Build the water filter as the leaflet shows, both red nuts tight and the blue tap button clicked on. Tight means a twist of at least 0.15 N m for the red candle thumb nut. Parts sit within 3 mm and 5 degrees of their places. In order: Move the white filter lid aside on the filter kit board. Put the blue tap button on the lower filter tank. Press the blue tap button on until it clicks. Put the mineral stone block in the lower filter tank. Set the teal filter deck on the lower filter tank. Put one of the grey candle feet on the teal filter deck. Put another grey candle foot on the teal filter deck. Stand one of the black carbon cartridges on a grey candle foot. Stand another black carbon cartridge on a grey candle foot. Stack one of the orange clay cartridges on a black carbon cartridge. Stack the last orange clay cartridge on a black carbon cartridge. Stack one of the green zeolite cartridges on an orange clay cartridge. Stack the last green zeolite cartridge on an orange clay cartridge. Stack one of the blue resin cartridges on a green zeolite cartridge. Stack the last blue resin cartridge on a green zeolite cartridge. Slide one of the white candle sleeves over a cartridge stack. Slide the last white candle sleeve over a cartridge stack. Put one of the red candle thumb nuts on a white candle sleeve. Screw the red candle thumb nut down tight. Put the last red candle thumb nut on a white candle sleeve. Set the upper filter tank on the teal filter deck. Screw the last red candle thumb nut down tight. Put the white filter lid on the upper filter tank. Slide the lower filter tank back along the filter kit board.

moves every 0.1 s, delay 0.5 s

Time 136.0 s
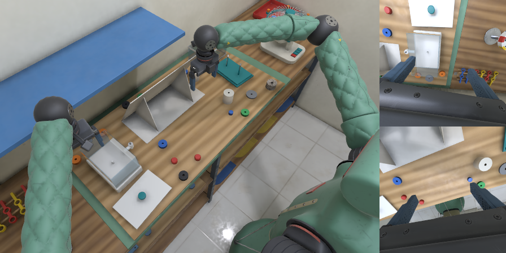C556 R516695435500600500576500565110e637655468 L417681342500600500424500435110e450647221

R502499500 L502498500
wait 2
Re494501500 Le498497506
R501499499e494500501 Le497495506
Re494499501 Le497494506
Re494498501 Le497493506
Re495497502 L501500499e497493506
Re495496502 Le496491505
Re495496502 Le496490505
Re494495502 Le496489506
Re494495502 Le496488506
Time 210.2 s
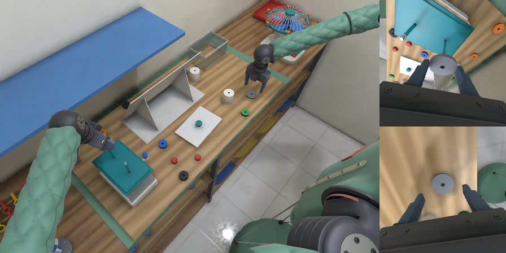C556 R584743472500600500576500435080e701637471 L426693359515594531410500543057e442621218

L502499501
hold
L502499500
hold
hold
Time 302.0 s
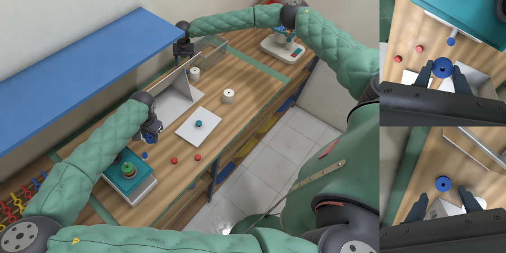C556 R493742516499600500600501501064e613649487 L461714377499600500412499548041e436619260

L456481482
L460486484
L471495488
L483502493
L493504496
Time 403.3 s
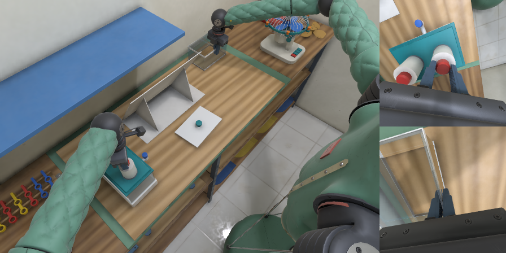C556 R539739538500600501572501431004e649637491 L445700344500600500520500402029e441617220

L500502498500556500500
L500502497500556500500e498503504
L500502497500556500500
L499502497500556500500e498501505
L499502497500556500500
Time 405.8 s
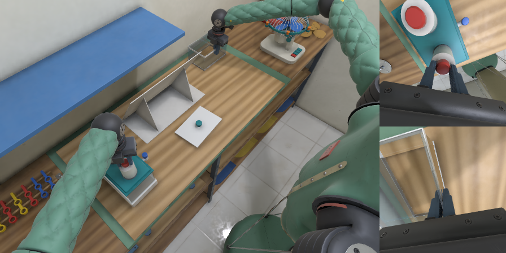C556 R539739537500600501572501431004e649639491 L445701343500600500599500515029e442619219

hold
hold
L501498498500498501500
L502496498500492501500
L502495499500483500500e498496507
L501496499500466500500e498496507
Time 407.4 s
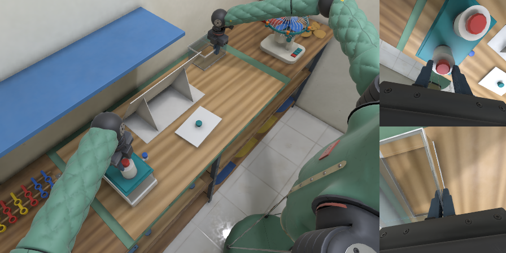C556 R539739538500600500572500431004e649638491 L445700344500600500524500597040e442618219

L500499498500442499500
L500499498500443500500e498499506
L500499498500442500500
L501499499500443500500e497501508
L501499499501443500500
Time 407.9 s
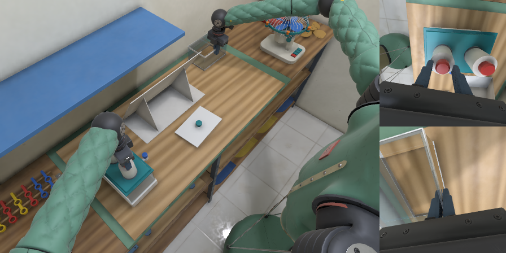C556 R539739538500600501572501431004e649638491 L445700344500600500428500570040e442618219

L500499499501443500500e498501508
L500500498500443500500
L500498498500443500500e499498507
L501498498500444500500
L501498499500443500500e498499507
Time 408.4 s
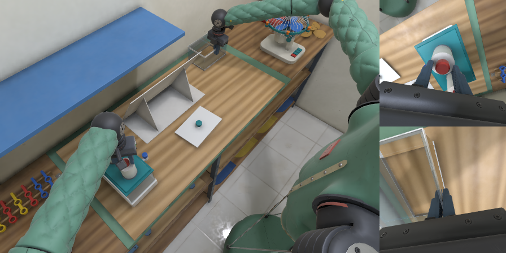C556 R539739538500600501572500431004e649638491 L445700344500600500404500473040e441617220

L500499499501443500500
L500499498501442500500e498501506
L501500497500444500500
L501498499500442500500e498498508
L500500499500447500500
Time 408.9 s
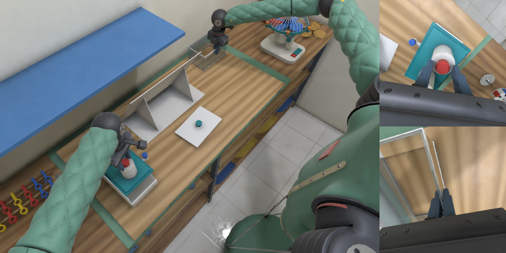C556 R539739538500600501572501431004e649639491 L445700344500600500474500403040e442616220

L500499499500466500500
hold
hold
L500499498501500500477
hold
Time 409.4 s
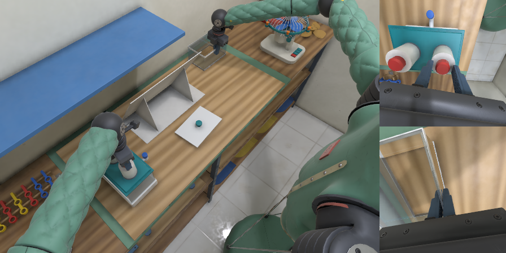C556 R539740537500600501572501431004e649638491 L445700344500600500570500428040e442616220

hold
hold
hold
hold
L500499499500502500500
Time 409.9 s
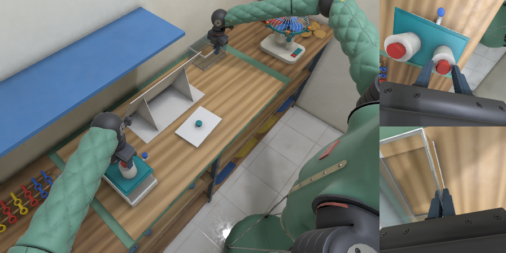C556 R539740538500600501572501431004e649638491 L445700344500600500583500445040e442616220

L500500499500508500500
L500502499500517500500
L500502499500534500500e497502508
L500502498500549500500
L500502498500557500500e498502508
L500502498500558500500
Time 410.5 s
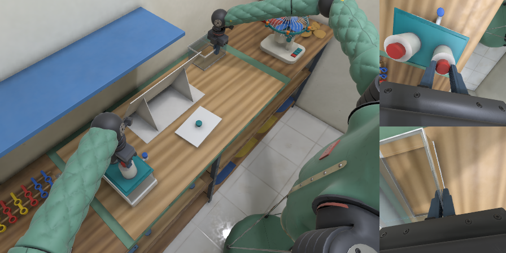C556 R539739538500600501572501431004e649638491 L445700344500600500582500443029e442616220

L500502499500558500500e498502508
L500502498500557500500
L500502498500559501500
L500502498500557501500e498502507
L500502498500558500500
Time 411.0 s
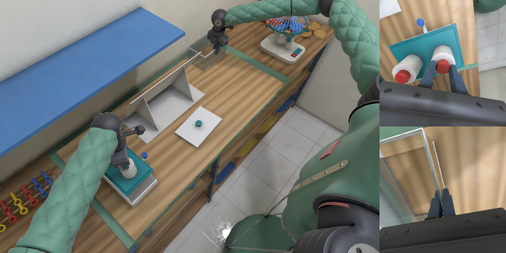C556 R539740538500600501572501431004e649638491 L445700344500600500521500402029e442616220

L500502498500558500500
L500502498500557500500e497504507
L500501498500558501500
L500501498500558501500e498501507
L500501498500559500500
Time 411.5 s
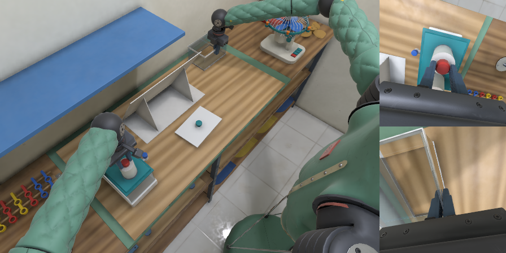C556 R539740538500600501572501431004e649638491 L445700344500600500427500432029e442617220

L500501498500559501500e498504508
L500501498500558501500
L500501498500558500500e498500506
L500501498500558500500
L500501498500557501500e498501507
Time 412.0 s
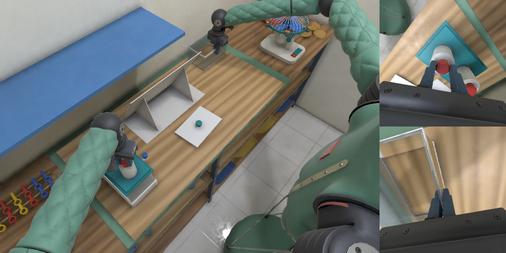C556 R539740538500600501572501431004e649638491 L445700344500600500404500528029e441617220

L500501498500559500500
L500501498500558500500e498502507
L500501498501558500500
L500501499500558500500e497504506
L500501499500557500500
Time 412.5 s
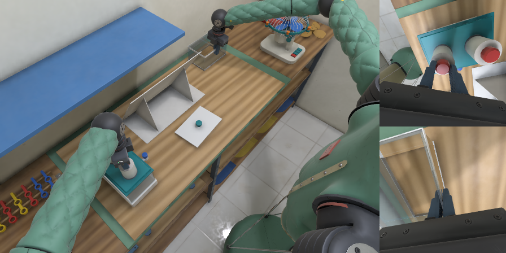C556 R539740538500600501572501431004e649638491 L445700344500600500476500597029e441618220

L500501499501558500500e498503507
L500501499501554500500
R501498499 L500501499500535500500
hold
hold
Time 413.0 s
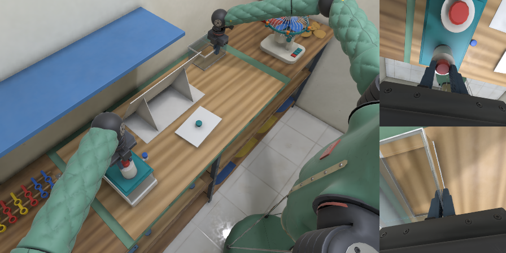C556 R539739538500600500572500431004e649638491 L445700344500600499572500569029e441618220

hold
L500501499501500500511
hold
hold
L500498498500500500500
